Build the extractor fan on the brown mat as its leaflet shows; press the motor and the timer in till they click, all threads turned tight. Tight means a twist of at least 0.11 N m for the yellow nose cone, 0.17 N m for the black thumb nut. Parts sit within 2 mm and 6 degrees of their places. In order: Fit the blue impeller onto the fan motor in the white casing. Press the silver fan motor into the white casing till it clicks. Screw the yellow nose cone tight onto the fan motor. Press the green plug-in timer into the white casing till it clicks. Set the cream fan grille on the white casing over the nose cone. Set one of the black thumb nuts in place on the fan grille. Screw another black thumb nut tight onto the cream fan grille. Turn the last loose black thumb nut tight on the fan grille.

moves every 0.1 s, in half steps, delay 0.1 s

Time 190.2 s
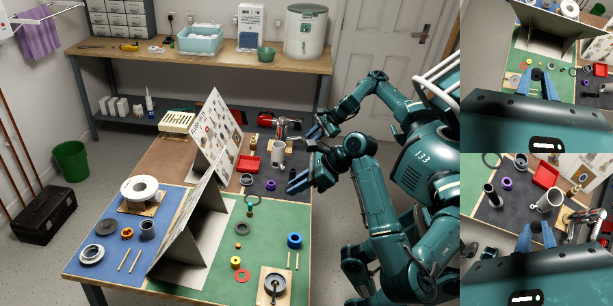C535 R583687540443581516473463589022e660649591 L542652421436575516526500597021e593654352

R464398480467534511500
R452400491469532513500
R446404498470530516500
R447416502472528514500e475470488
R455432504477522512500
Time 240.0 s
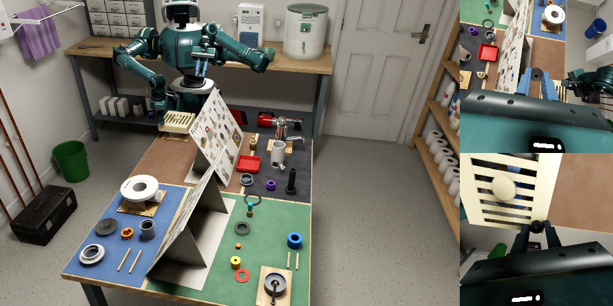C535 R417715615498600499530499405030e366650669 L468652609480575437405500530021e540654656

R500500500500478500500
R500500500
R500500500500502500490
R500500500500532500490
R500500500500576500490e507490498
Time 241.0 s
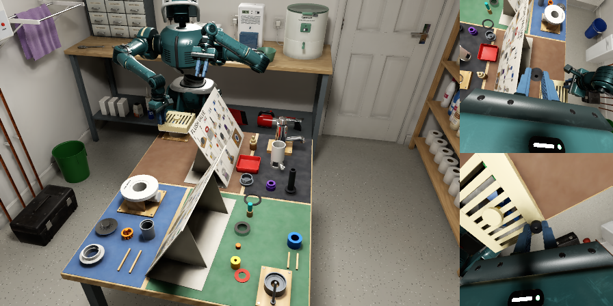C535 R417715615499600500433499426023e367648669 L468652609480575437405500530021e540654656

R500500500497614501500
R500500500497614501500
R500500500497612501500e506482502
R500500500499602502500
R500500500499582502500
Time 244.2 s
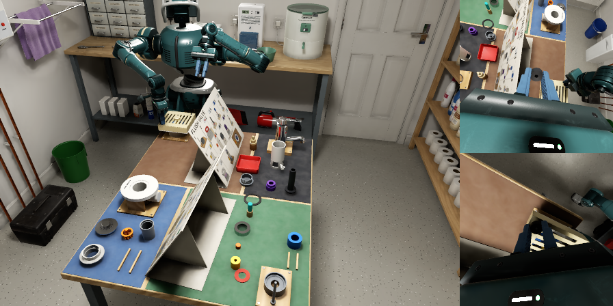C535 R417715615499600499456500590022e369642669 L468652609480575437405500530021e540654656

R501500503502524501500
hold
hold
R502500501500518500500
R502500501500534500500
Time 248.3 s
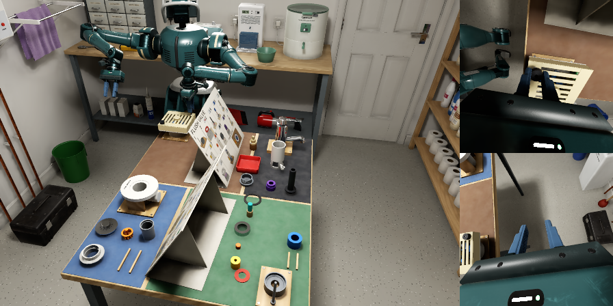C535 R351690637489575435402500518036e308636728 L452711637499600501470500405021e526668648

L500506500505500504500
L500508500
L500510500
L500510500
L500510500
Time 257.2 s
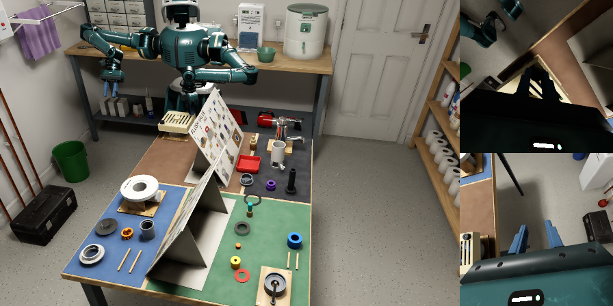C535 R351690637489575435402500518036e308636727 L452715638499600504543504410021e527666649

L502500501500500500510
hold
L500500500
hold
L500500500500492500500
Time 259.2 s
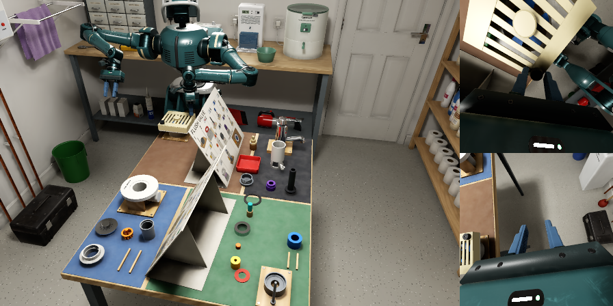C535 R351690637489575435402500518036e308636727 L452715638498600503467496594031e527668649

L500500500501384496500
L500500500501384496500
L500500500501384496500e498500499
L500500500501384496500
L500500500501382496500
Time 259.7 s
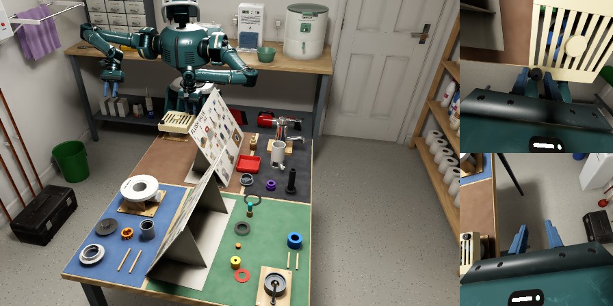C535 R351690637489576435402501518036e308636727 L452715638499600503401498512031e527669649

L500500500501384496500
L500500500501384496500
L500500500503384497500e500500500
L500500500503388497500
L500500500501404496500
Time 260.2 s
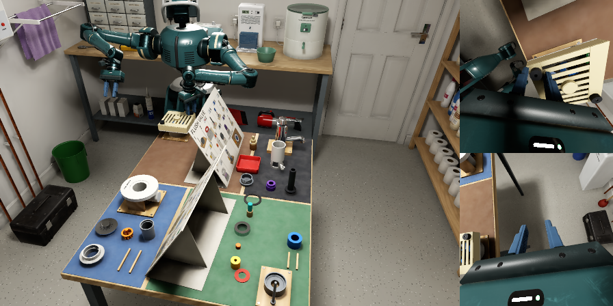C535 R351690637489575435402501518036e308636727 L452715638499600504445502417031e527670649

L500500500501428498485
L500500500501460498500
hold
hold
L499500497500508500500
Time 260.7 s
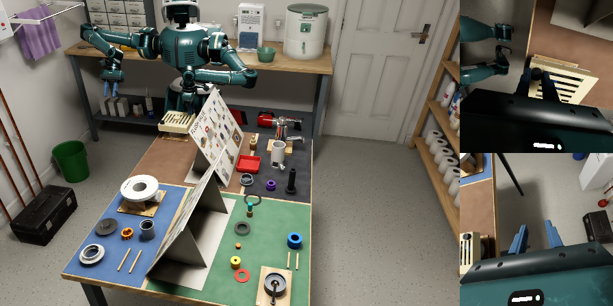C535 R351690637489575435402500518036e308636728 L452715638499600504477503403022e526671649

L499500497499548502492
L499500497499592504500
L499500497498610506500
L498500499498614506500
L498500499496616505500
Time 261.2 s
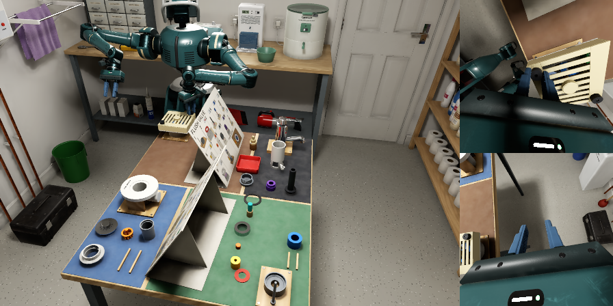C535 R351690637489575435402500518036e308636727 L452715638499600504415501448022e526671649

L498500499496614505500e504488499
L501502498498614506500
L501502498499612504500
L500502500499612504500
L500502500498612506504
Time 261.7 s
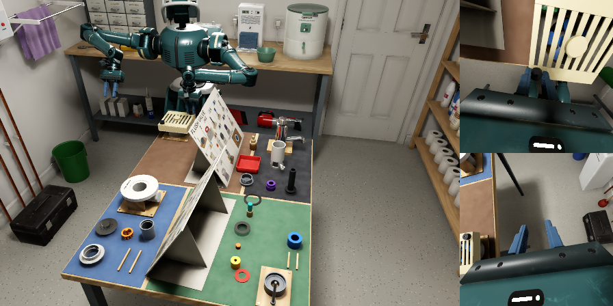C535 R351690637489575435402501518036e308636728 L452715638500600504414498551021e526669649

L500502500498612506500
L500502500498612506500
L500502500500612506500
L501502498501614504500
L501502498501612504500
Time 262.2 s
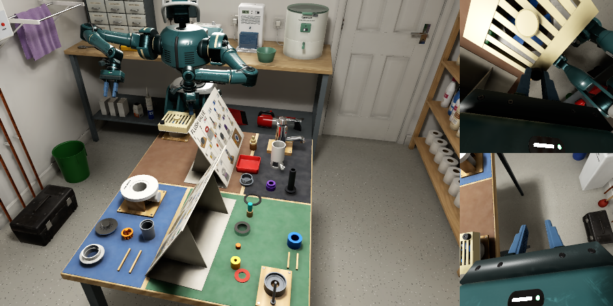C535 R351690637489575435402501518036e308636728 L452715638499600503505497600021e527668649

L501502498499612504500e500494500
L501502498498614506500
L501502498499614504500
L501502498499612504500
L501502498498612506500
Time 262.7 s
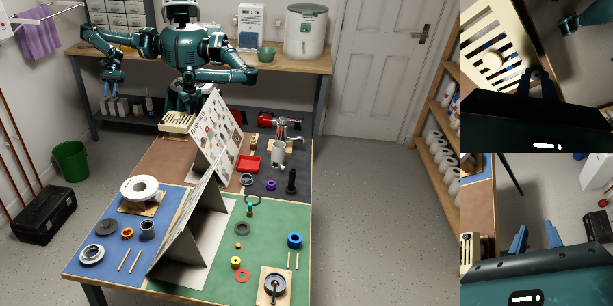C535 R351690637489575435402501518036e308636727 L452715638499600504590499543021e527668649

L499502497498614506500
L499500497498614506500
L499500497498612506500e503488499
L499500497498612506500
L499500497498612506500
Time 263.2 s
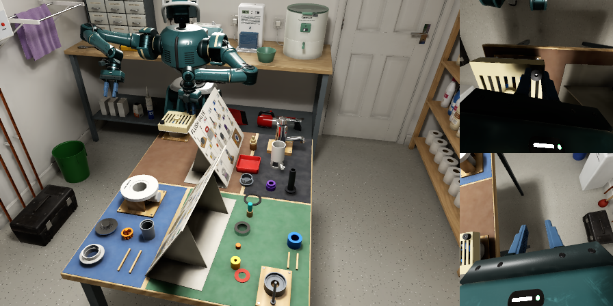C535 R351690637489575435402501518036e308637728 L452715638500600504580503440021e527666648

L499500497498604506500
L499500497498564506500
L499500497499522504500
L499500497499504502500
hold
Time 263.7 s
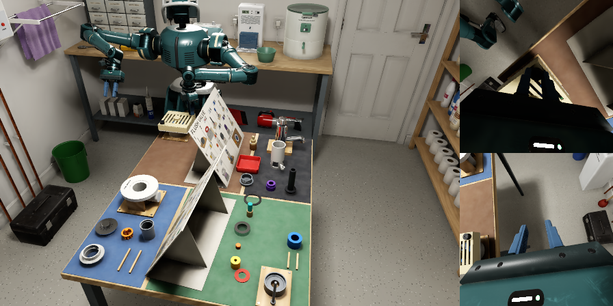C535 R351690637489575435402500518036e308637728 L452715638499600504541504409021e527666648

L499500497500498500510
hold
hold
L499500502499500502500
L499500502500492500500
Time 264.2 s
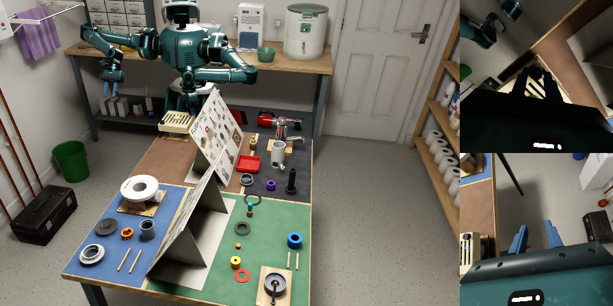C535 R351690637489575435402501518036e308637728 L452715638499600503541504409031e527666648

L500500500501450498500
L500500500501406498500
L502500501501388496500
L502500501501386496500
L500500500501384496500
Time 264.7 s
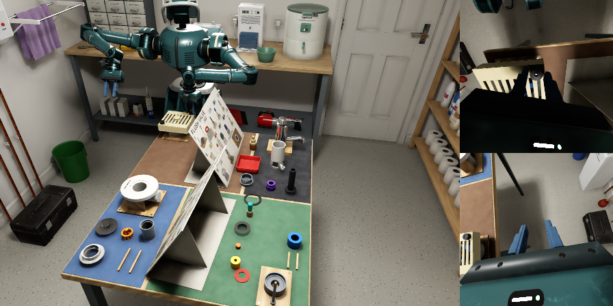C535 R351690637489575435402500518036e308637728 L452715638499600503595502468031e527667649

L500500500501384496500
L500500500501384496500e500496500
L500500500501384496500
L500500500501382496500
L500500500501384496500
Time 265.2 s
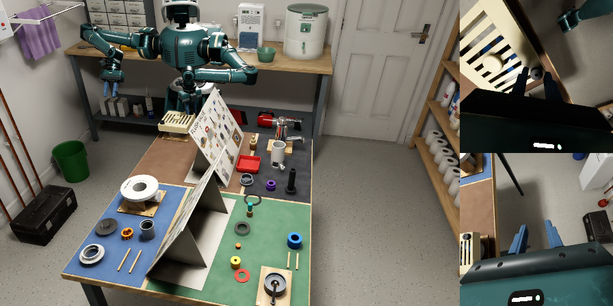C535 R351690637489576435402500518036e308636727 L452715638499600503571498571031e527667649

L500500500501384496500
L500500500499384496500
L500500500499382496500
L500500500501384496500
L500500500501384496500
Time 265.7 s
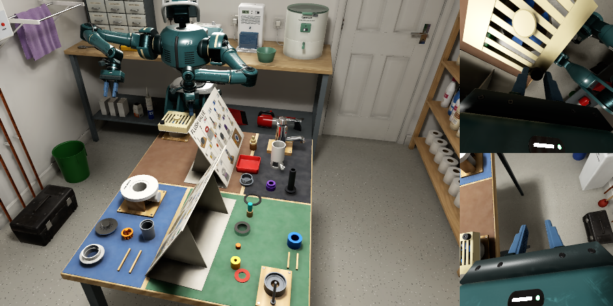C535 R351690637489575435402500518036e308636727 L452715638500600504467496594031e527669649

L500500500501384496500e500498500
L500500500501384496500
L500500500501384496500
L500500500501384496500
L500500500499384496500
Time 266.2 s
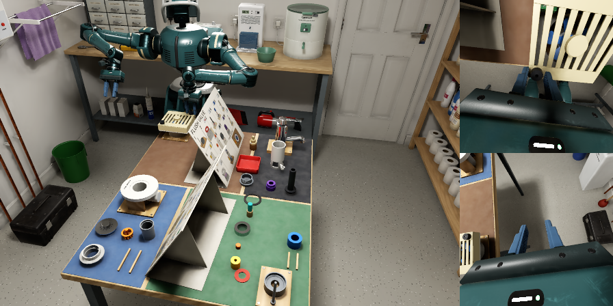C535 R351690637489575435402500518036e308636727 L452715638499600504401498512031e527670649

L500500500499384496500
L497500501501384496500
L499500502503384497500
L500500500501388496500e498500499
L501500498501404496500
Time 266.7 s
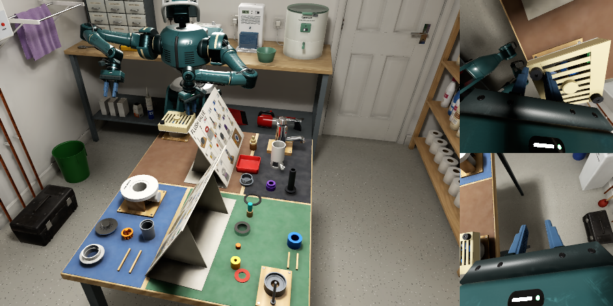C535 R351690637489576435402500518036e308636727 L452715638499600504444503417031e526671649

L500500500501426498485
L500500500501460498500
L500500500501488498500
hold
L500500500500508500500
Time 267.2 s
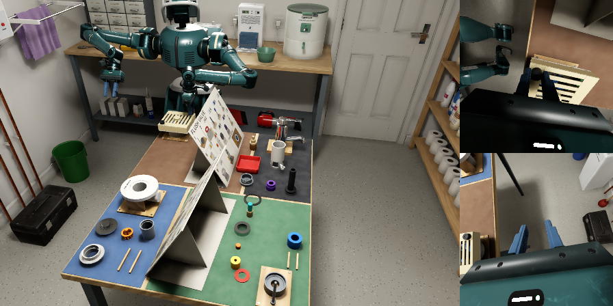C535 R351690637489575435402500518036e308636728 L452715638499600504476504403022e526671649

L500500500499548502492
L500500500499592504500
L500500500499608504500
L500500500499612504500
L500500500499614504500
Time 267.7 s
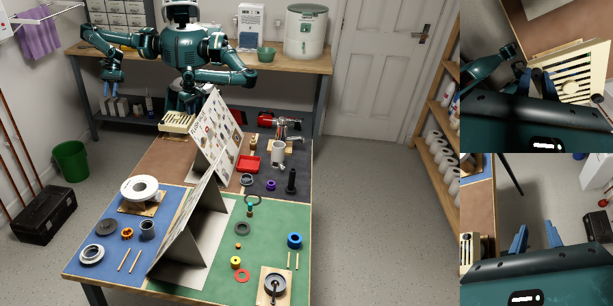C535 R351690637489575435402501518036e308636728 L452715638499600504414501448022e526671649

L500500500499612504500e503488499
L500500500499612504500
L500500500501612504504
L500500500500614506500
L500500500500612506500
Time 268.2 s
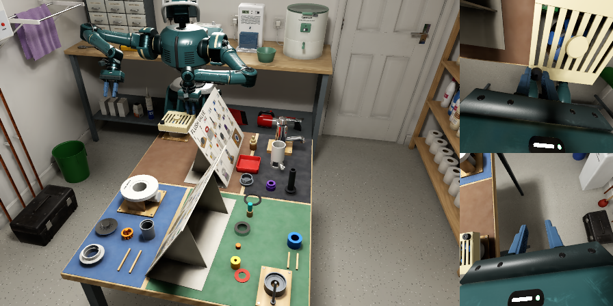C535 R351690637489575435402501518036e308636728 L452715638500600504414498551021e526669648

L500500500500614506500
L500500500500612506500
L500500500500612506500
L500500500501614504500
L500500500501614504500
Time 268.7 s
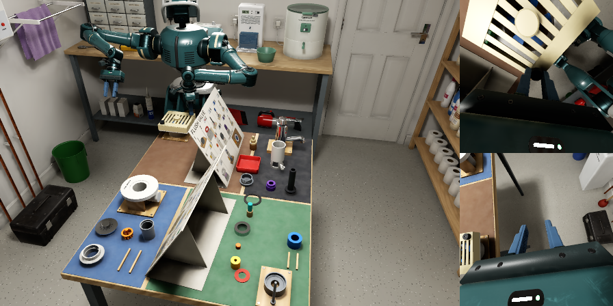C535 R351690637489575435402501518036e308636728 L452715638500600503505497600021e526669648

L501500498501614504500e504488499
L501500498501612504500
L501500498499612504500
L501500498498612506500
L501500498498612506500
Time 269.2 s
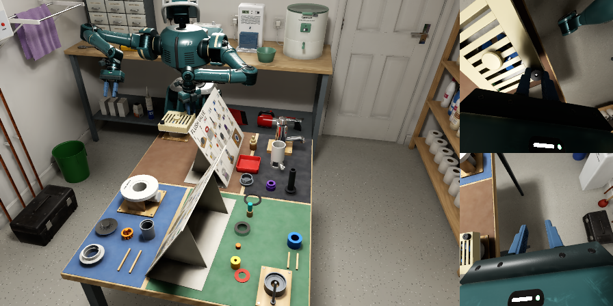C535 R351690637489575435402501518036e308637728 L452715638500600503591499543021e527667648

L501500498499612504500
L501500498499614504500
L500500500498612506500
L498500499500612506500
L498500499500612506500e504492501
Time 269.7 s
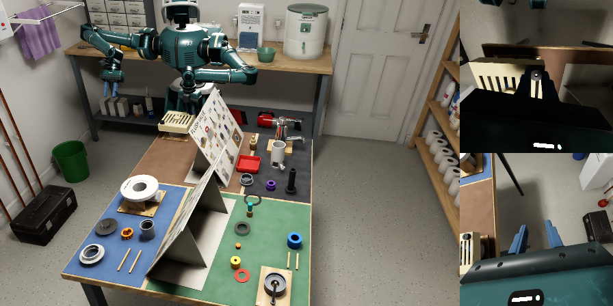C535 R351690637489575435402500518036e308637728 L452715638500600503580502440021e527667648

L500500500500604506500
L500500500501566504500
hold
hold
hold
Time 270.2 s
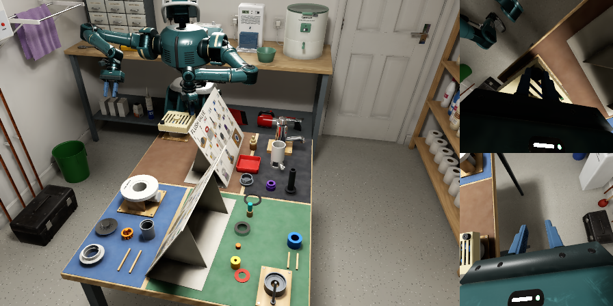C535 R351690637489576435402501518036e308636728 L452715638499600503541504409021e527666649

L500500500500500500510
hold
hold
hold
L500500500502474501500
L500500500501426498500
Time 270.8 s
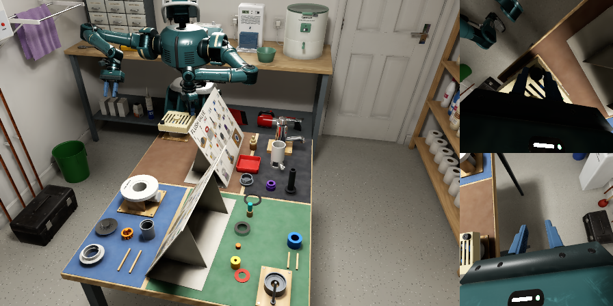C535 R351690637489575435402500518036e308636728 L452715638499600503544504410031e527666649

L500500500501394496500
L500500500501386496500
L500500500501384496500
L500500500501384496500
L500500500501384496500
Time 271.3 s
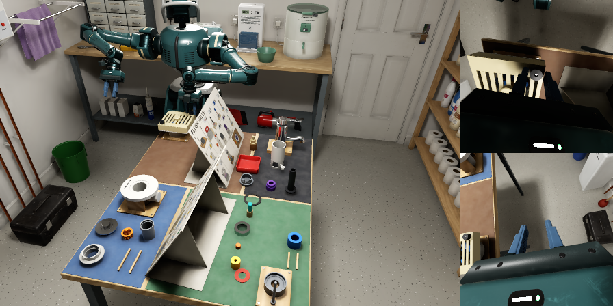C535 R351690637489575435402500518036e308636728 L452715638499600503599502489031e527667649

L500500500501384496500e498498499
L500500500501384496500
L500500500501384496500
L500500500501384496500
L500500500499382496500
